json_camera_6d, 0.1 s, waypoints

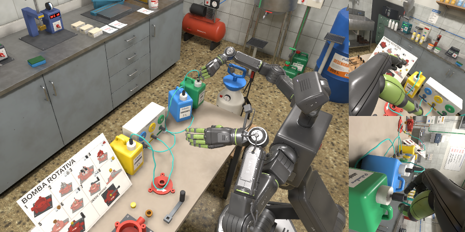R 149 -235 1726, -82 32 47, -22 59 -78, 13, tips 15 27 124, 16 68 125, 7 44 67, -10 42 59, -22 41 54. L 103 52 1113, -48 -11 87, 88 -13 46, 96, tips 15 12 123, 21 -106 124, 4 -106 125, -13 -107 122, -28 -104 102. Base. Camera 1180, 4 -75 -66
{"right": {"position": [0.149, -0.235, 1.726], "rotation": [0.527, 0.742, 0.414, -0.218, 0.589, -0.778], "gripper": 0.013, "thumb": [0.015, 0.027, 0.124], "index": [0.016, 0.068, 0.125], "middle": [0.007, 0.044, 0.067], "ring": [-0.010, 0.042, 0.059], "little": [-0.022, 0.041, 0.054]}, "left": {"position": [0.103, 0.052, 1.113], "rotation": [-0.060, -0.986, -0.157, 0.877, -0.127, 0.464], "gripper": 0.096, "thumb": [0.015, 0.012, 0.123], "index": [0.021, -0.106, 0.124], "middle": [0.004, -0.106, 0.125], "ring": [-0.013, -0.107, 0.122], "little": [-0.028, -0.104, 0.102]}, "base": [0.000, 0.000, 0.000]}

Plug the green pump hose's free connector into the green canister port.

{"right": {"position": [0.148, -0.239, 1.723], "rotation": [0.515, 0.772, 0.373, -0.214, 0.537, -0.816], "gripper": 0.014, "thumb": [0.015, 0.026, 0.124], "index": [0.015, 0.068, 0.125], "middle": [0.006, 0.045, 0.071], "ring": [-0.010, 0.040, 0.064], "little": [-0.021, 0.038, 0.056]}, "left": {"position": [0.104, 0.052, 1.113], "rotation": [-0.059, -0.986, -0.158, 0.876, -0.127, 0.465], "gripper": 0.096, "thumb": [0.015, 0.012, 0.123], "index": [0.021, -0.106, 0.124], "middle": [0.004, -0.106, 0.125], "ring": [-0.013, -0.107, 0.122], "little": [-0.028, -0.104, 0.102]}, "base": [0.000, -0.001, 0.000]}
